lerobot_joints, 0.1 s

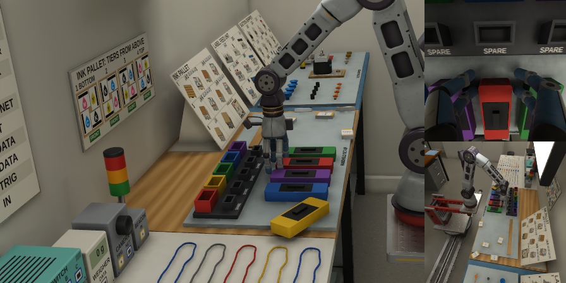R joints 8 10 125 0 46 82, 724 -55 834, 0 0 -100, 1 -100 0, 67, tips 18 -42 147, 18 41 146, -18 42 146, -18 -42 146. Torso joints 229. Base. Camera 406 1586 1506, 28 -90 -33, -96 -26 -11
{"j1.pos": 7.7, "j2.pos": 10.0, "j3.pos": 124.6, "j4.pos": -0.1, "j5.pos": 45.6, "j6.pos": 82.0, "grip.pos": 53, "thumb_x.pos": 18.2, "thumb_y.pos": -41.9, "thumb_z.pos": 146.5, "index_x.pos": 18.4, "index_y.pos": 41.1, "index_z.pos": 146.2, "middle_x.pos": -18.4, "middle_y.pos": 41.6, "middle_z.pos": 146.4, "ring_x.pos": -18.4, "ring_y.pos": -41.8, "ring_z.pos": 146.4, "t1.pos": 229.4, "forward.pos": 0.0, "left.pos": 0.0, "turn_left.pos": 0.0}

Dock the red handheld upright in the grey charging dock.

{"j1.pos": 7.6, "j2.pos": 10.1, "j3.pos": 124.7, "j4.pos": -0.3, "j5.pos": 45.3, "j6.pos": 82.1, "grip.pos": 52, "thumb_x.pos": 18.2, "thumb_y.pos": -39.8, "thumb_z.pos": 146.5, "index_x.pos": 18.4, "index_y.pos": 39.3, "index_z.pos": 146.2, "middle_x.pos": -18.4, "middle_y.pos": 39.7, "middle_z.pos": 146.4, "ring_x.pos": -18.4, "ring_y.pos": -40.1, "ring_z.pos": 146.4, "t1.pos": 229.3, "forward.pos": 0.0, "left.pos": 0.0, "turn_left.pos": 0.0}
